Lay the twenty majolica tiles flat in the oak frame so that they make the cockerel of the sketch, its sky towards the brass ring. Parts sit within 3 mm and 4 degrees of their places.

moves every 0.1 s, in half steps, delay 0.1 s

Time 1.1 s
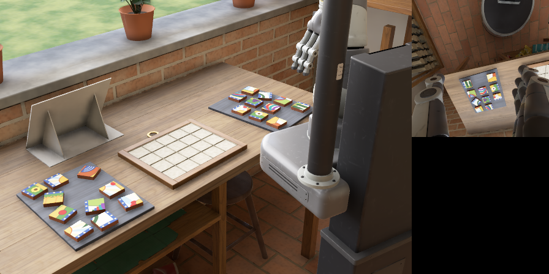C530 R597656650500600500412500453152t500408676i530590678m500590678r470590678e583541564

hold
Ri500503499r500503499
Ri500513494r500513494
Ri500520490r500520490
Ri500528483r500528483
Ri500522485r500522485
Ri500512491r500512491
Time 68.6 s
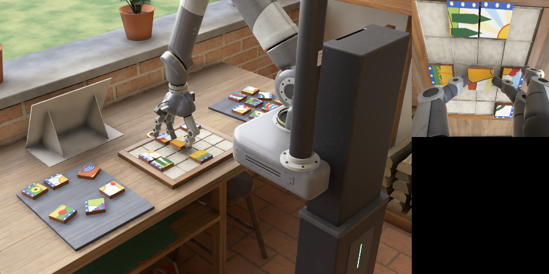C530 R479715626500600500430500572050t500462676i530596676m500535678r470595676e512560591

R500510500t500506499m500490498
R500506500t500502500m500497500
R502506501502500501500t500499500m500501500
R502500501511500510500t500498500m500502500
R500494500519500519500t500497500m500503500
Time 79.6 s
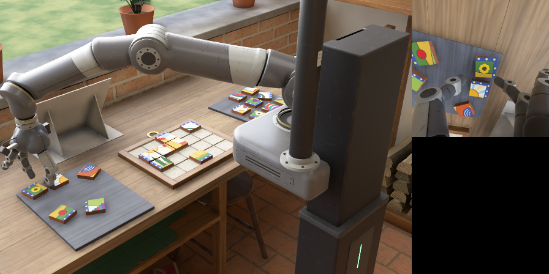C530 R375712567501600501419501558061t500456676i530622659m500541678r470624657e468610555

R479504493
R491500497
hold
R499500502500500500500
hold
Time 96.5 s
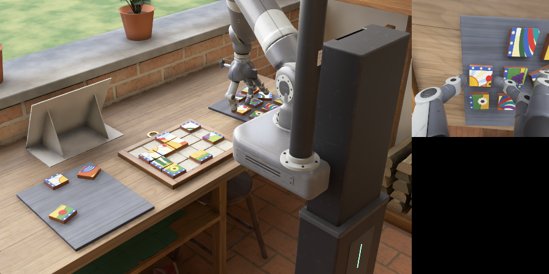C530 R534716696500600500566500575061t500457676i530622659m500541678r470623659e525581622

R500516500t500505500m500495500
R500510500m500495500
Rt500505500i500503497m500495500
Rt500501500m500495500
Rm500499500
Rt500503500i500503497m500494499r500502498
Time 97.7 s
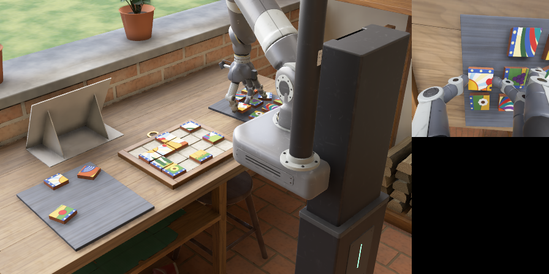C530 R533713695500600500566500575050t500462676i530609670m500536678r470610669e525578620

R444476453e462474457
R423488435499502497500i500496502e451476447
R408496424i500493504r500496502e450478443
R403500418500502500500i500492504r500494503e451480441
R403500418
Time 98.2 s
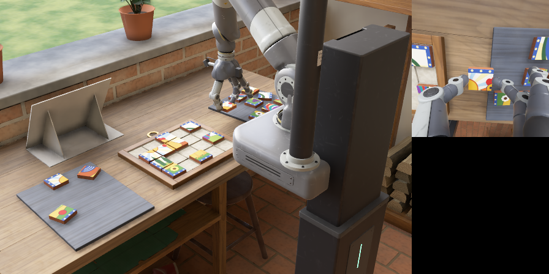C530 R516709681500600500567500574050t500463676i530605671m500536678r470607670e516572609

R403500418498502499500i500495502r500494503
R402500416498502499500i500495502r500494503
R401500418500502500500
R403500418r500495502
R403500418497502501500
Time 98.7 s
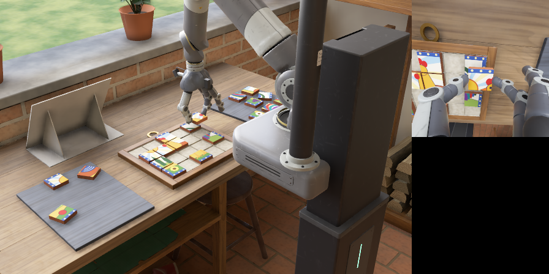C530 R489709659500600501569499572050t500463676i530596675m500536678r470598675e503568592

R403502418
R406506421500502500500
R411510425500502500500
R423512435
R436516446
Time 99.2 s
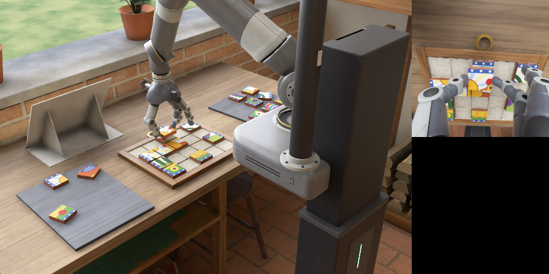C530 R462710637500600500571500571050t500463676i530595676m500536678r470595676e492570575

R454514461499502502500
R469510474
R484506486
R492504493
hold
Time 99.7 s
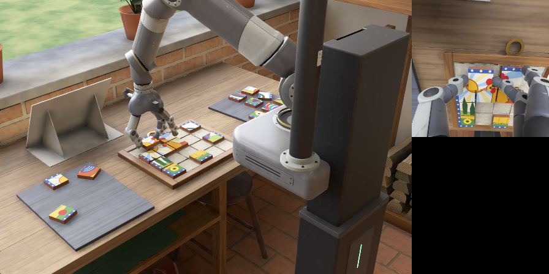C530 R450714627500600500571500570050t500463676i530595676m500536678r470595676e487574569

hold
hold
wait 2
R499504502
R501510503
R502512501
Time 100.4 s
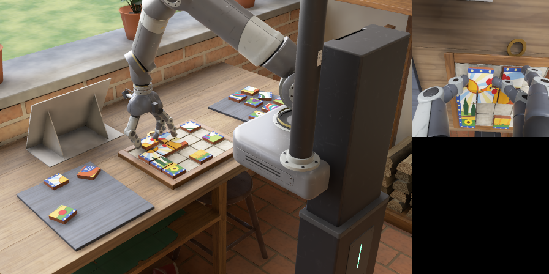C530 R450715627500600500571500570050t500463676i530595676m500536678r470595676e487574570

R500512500t500506499m500490498
R500508500t500502500m500497500
R502506501503500497500t500499500m500501500
R502500501510500489500t500498500m500502500
R500494500518500483500t500497500m500503500
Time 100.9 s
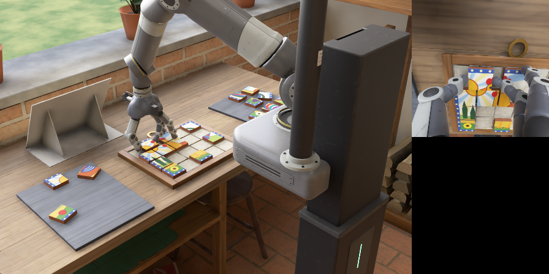C530 R450717627501600501571498570052t500462676i530595676m500537678r470595676e485576569

R505492504515500488500t500497500
R514496513i500511494r500511495
R522498522501500498500t500498500i500520489r500517491
R521500520i500519489r500517490
R511500510r500512492
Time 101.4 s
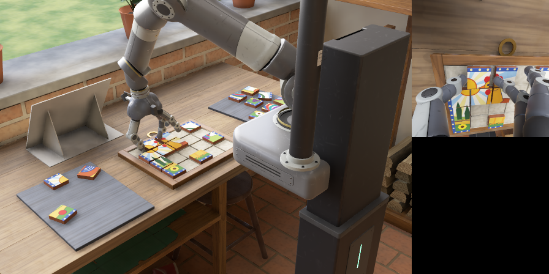C530 R453716630510599510571486570058t500458676i530605671m500539678r470604672e482578562

R504500506
Ri500505496r500506495
Ri500504497
hold
Rr500502499
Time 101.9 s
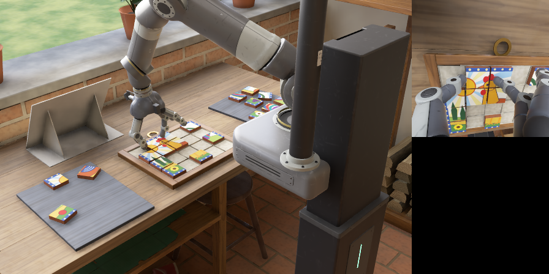C530 R455716631510599510570486570059t500457676i530618662m500539678r470617662e483578563

R500498500
R499490497
R498480495t500499500m500502500
R494474494497500503500i500502499r500501499
R488474492494500506500i500503497r500503497
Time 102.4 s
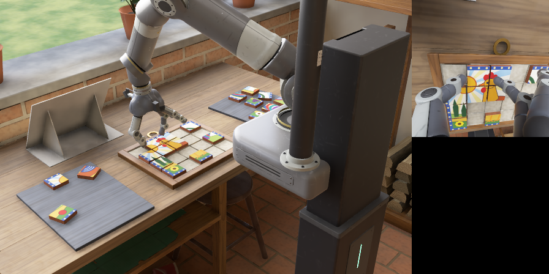C530 R454713631510599510571486570060t500457676i530620661m500540678r470620661e483577562

R470480477490498509500i500504497r500504496
R447488458490498509500i500503497r500504497
R426494445491500508500
R413498434491500508500i500501499r500501499
R408500430
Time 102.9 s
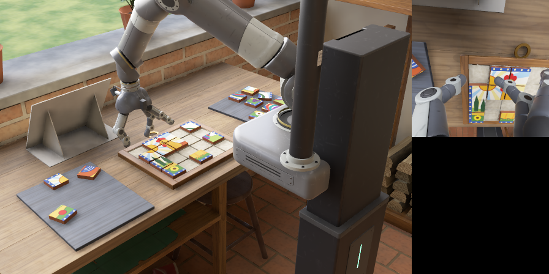C530 R440709620502600502571498571061t500457676i530624658m500541678r470625657e485574562

R408500428
R407500426499498502500
R406500428
R406502430499498502500
R408502428
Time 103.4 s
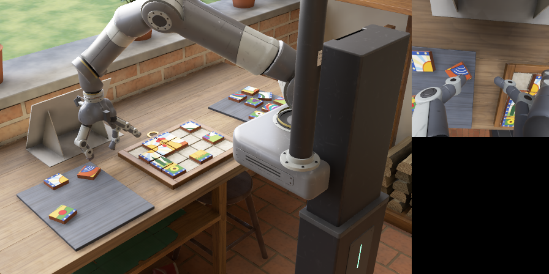C530 R414709601500600500570500571061t500457676i530625657m500541678r470624657e479582552

R410506431500498500500
R415508435
R427512443
R438512453
R457510466
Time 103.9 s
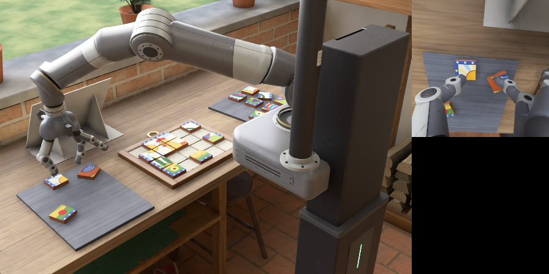C530 R391711583501600501569499572061t500457676i530625657m500541678r470624657e471598546

R471508480
R483506488
R493502496499498502500
R498500499
hold
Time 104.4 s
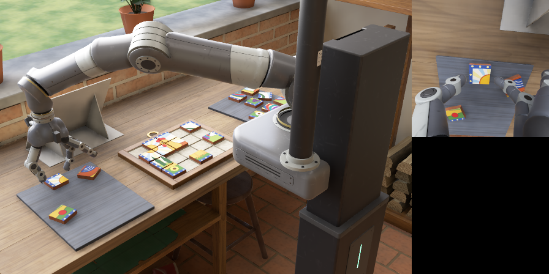C530 R384713578500600501569499573061t500457676i530625657m500541678r470624657e469605545

hold
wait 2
R500514500
R501526498
R500528500
R500522500t500504500m500495500
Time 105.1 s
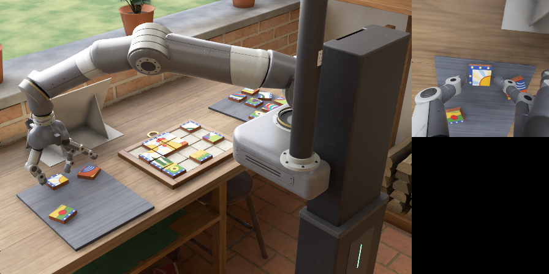C530 R385716578501600500569499573061t500457676i530625657m500541678r470624657e469607545

R502516501t500505500
R500510500t500505500m500495500
Rt500505500m500494500
Rt500499500
Rt500499500
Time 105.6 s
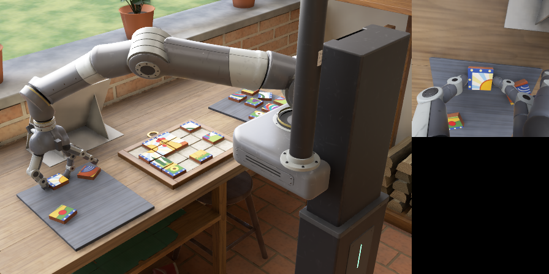C530 R385719578500600500569499573053t500461676i530625657m500537679r470624657e468609546

Rt500503500m500496499
R498500499t500507499i500496504m500492498r500496504
R498492499t500510498i500493506m500488497r500493506
R502478501i500493506m500488497r500493506
R507462504t500509498i500492506m500487497r500492506
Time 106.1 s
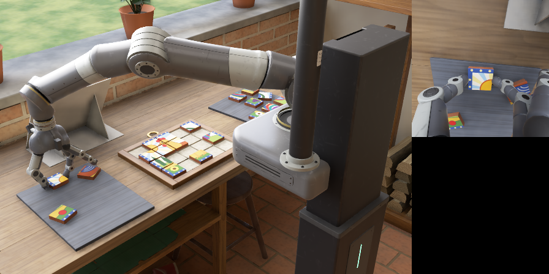C530 R384718578500600500569499573050t500462676i530620661m500535678r470620661e468609546

R516454510i500492506r500492506
R538462526500502500500i500492506r500492506
R561476544i500492505r500492505
R583488560i500492505r500492505e525436507
R599494570i500493504r500492505e527436514
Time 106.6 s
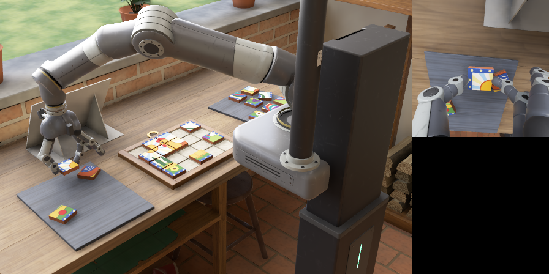C530 R395709585500600500569500572050t500462676i530608670m500535678r470608670e472596545

R606498572499502497500i500492504r500492505e530440523
R607498575e530448529
R604502574501502498500i500494503
R597506567i500494503r500499500
R584512558501502498500
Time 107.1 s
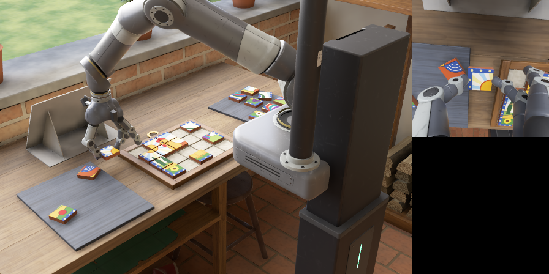C530 R424709605500600500570500571050t500462676i530598675m500535678r470599675e480580552

R570516549
R552516535501502498500r500497501
R534514524
R519508513
R509504505r500498501
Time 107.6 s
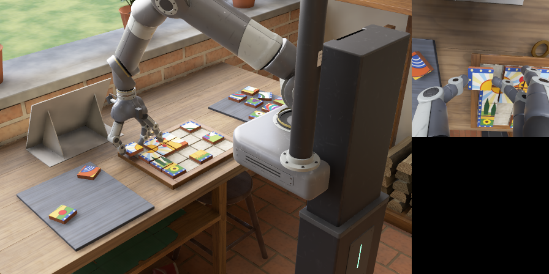C530 R439714616500600500571500570050t500462676i530595676m500535678r470597675e484576560

R503500503
hold
hold
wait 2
R500506500
R500512500
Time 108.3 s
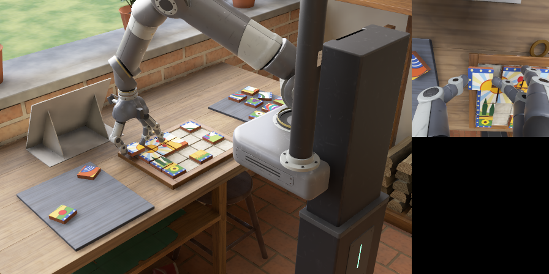C530 R440714616500600500571499570050t500462676i530595676m500535678r470595676e484576561

R500514500
R500512500499498502500t500507499m500491498
R500508500t500502500m500497500
R501506498501500498500t500499500m500501500
R501500498510500489500t500498500m500502500
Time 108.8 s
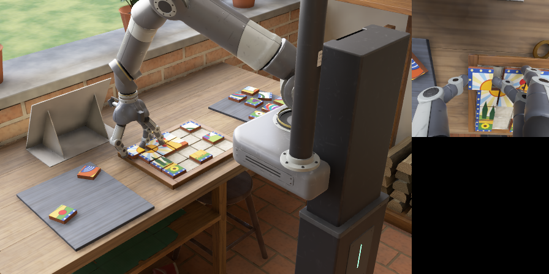C530 R440717616500600500571500571051t500462676i530595676m500536678r470595676e483577562

R503494499518500483500t500497500m500503500
R505492504515500488500t500497500
R514496513i500515492m500503500r500514492
R520498522i500519489m500502500r500517491
R520500522r500517490
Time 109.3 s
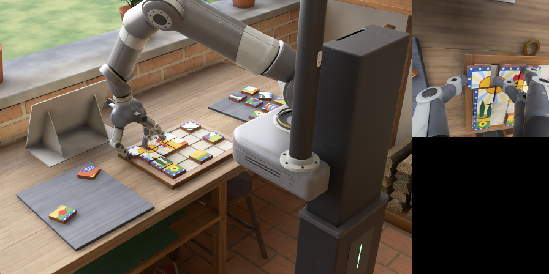C530 R442716618510599510570486570058t500458676i530602673m500540678r470602673e480580554

R513500513i500510493r500511493
hold
R502500501r500503498
hold
hold
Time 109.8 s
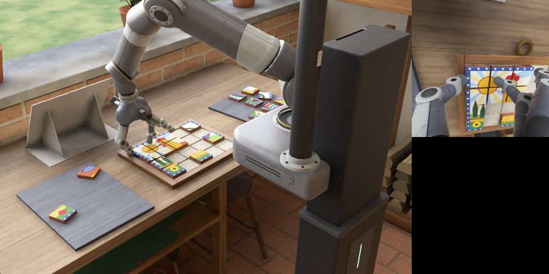C530 R444716621510599510570486570059t500458676i530615664m500540678r470616664e481580555

R499490497
R495478496t500499500m500501500
R492474493497498503500i500503498r500502498
R487476489492494506500i500506496r500505496
R470480475491486508500i500507495r500506495
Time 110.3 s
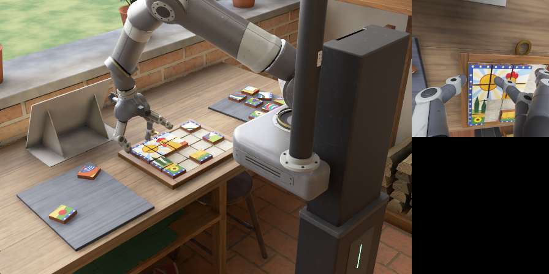C530 R443711619508599508569488571060t500457676i530617663m500541678r470617663e482577555

R451486458490478509500i500505496r500506495
R431492442489472507500
R421500435490468505500i500502498
R418502432494466504500r500501499
R420502430497466503500
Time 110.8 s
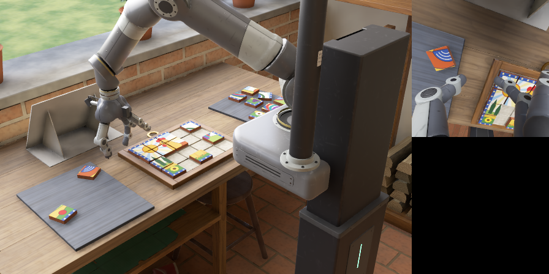C530 R426709605501600501550499587061t500457676i530623658m500541678r470624658e483576556

R428506437499470502500i500502498
R441514450500474500500
R455516464500480500500i500503497
R470514475499488502500
R484508486499494502500
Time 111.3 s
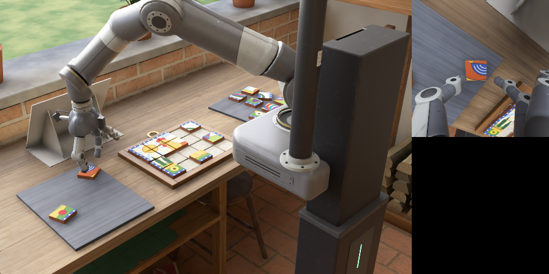C530 R409712591501600500527499596061t500457676i530622659m500541678r470624657e478585551

R494502494
R499502497
hold
hold
hold
R500510500500498500500
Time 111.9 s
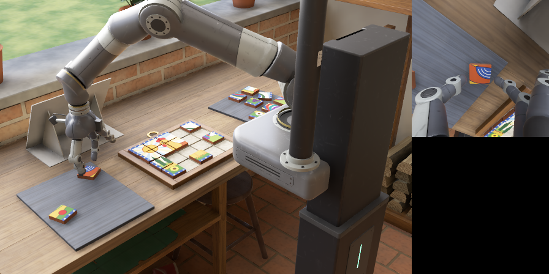C530 R408713590500600500526500597061t500457676i530622659m500541678r470624657e477585551

R498522499
R498528499
R498524499t500504500i500502498m500495500
R500516500t500505500
R502508501t500505500m500494500
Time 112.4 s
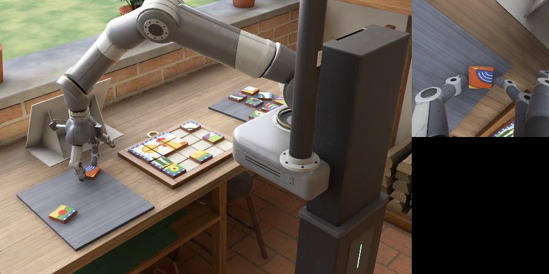C530 R407719590500600500525500597058t500458676i530622660m500539678r470624657e475589552

Rt500505500i500503497m500499500
R500500500t500505500
Rt500503499i500503497m500495499r500499500
Rt500505499i500501499m500489498r500496504
Rt500507498i500496503m500485496r500493506
R501488503i500493505m500486497r500492506
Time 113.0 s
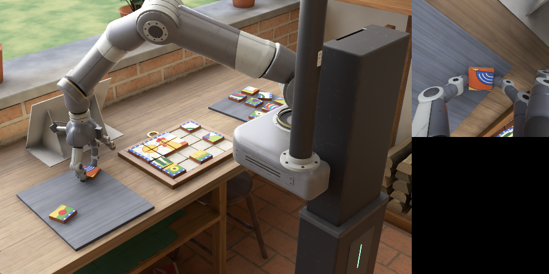C530 R407719590500600500525500597051t500462676i530620661m500537678r470623658e475589552

R502476501t500508498i500493505r500492506
R506462502500502500500i500496503r500492506
R517456506500504500500r500492505
R543462517500508500500i500501499r500492505
R571476527500514500500r500492505
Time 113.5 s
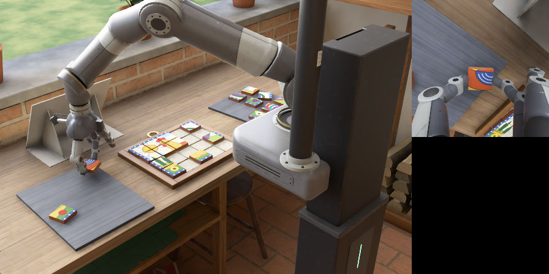C530 R409712591500600500526500596050t500462676i530608670m500535678r470611668e478584551

R597488538498520499500r500492505
R613496545498522499500r500492505
R620500550500524500500
R623500549501526498500
R624500547501526498500
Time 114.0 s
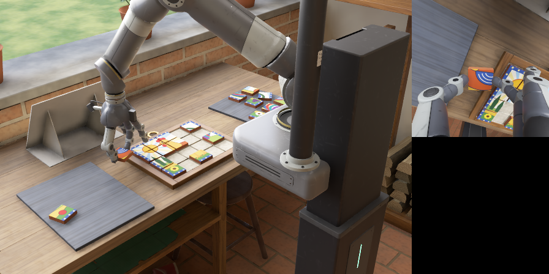C530 R436709601499600500544500590050t500462676i530603673m500535678r470599675e488569555

R622500546501524498500
R617504547499522497500
R610510544499522497500
R596514539501520498500e518490534
R580514532500516500500e513494530
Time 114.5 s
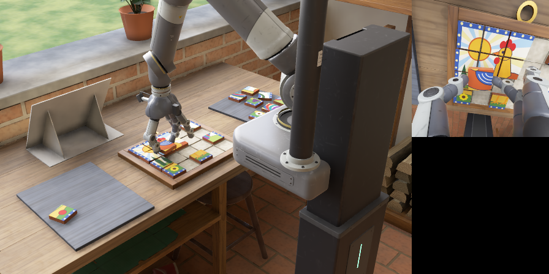C530 R469710614500600500563500577050t500462676i530603673m500535678r470598675e499560565

R560514523500512500500e510498527
R539512516501508498500e506502521
R523506508501504498500e502502511
R509502503
R504500501
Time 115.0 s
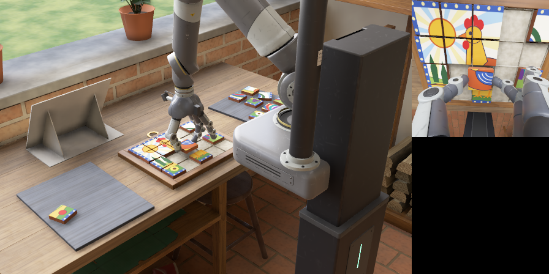C530 R484713619500600500571500570050t500462676i530603673m500535678r470598675e502559572

hold
R500500500
hold
hold
R500506500
R498514499
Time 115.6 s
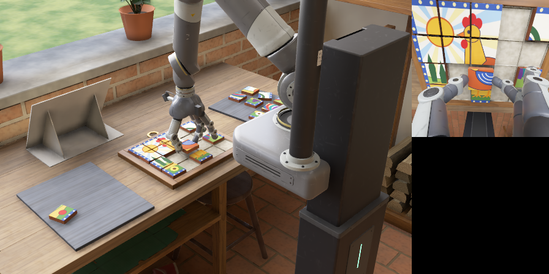C530 R484714619500600500571500570050t500462676i530603673m500535678r470598675e502559572

R498516499
R500512500t500506499i500504498m500490498
R502508501t500502500i500501499m500497500
R502506501t500499500i500499500m500501500
R506504506t500498500i500499501m500502500
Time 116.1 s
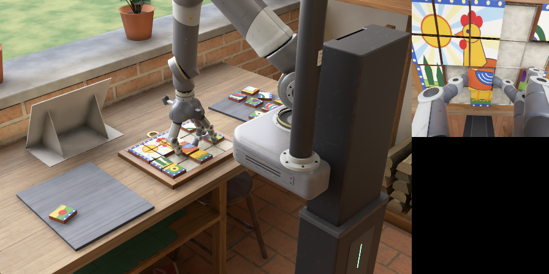C530 R484717619500600501571499570051t500462676i530604673m500536678r470599675e500561574

R511502510t500497500i500496502m500503500
R509502510t500497500
R504502506i500501500r500504498
R501502503t500498500
Ri500503498r500505497
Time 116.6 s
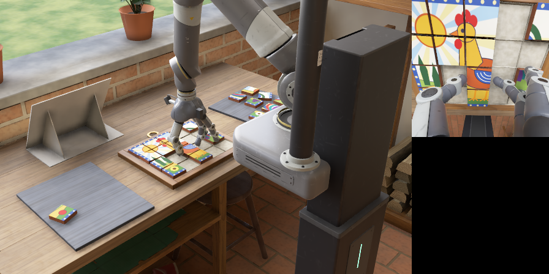C530 R486717621501600501571499570058t500458676i530604673m500539678r470600674e500562575

Ri500502499r500503498
hold
Ri500500501r500502499
R498490499i500501500r500501500
R498478499t500499500m500502500
